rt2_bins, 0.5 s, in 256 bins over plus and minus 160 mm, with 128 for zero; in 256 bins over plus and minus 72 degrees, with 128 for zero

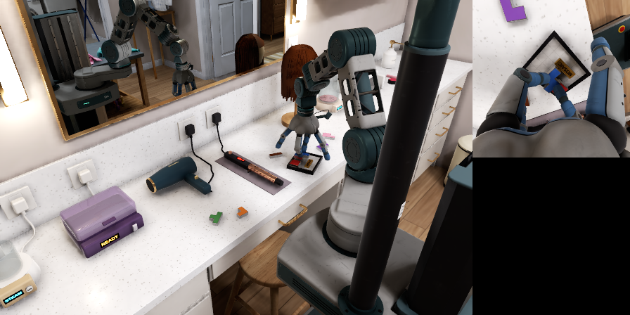R 469 -296 54, 0 0 -100, -34 94 0, 16, tips 0 -16 157, 98 0 156, 0 19 157, -98 0 156. Base. Camera -237 628 774, 64 -54 -54, -66 -75 -4

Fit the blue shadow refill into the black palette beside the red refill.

0 130 128 124 128 128 129 254 128 128 128 128 128 128 128 128 128 128 128 128 128 128 128
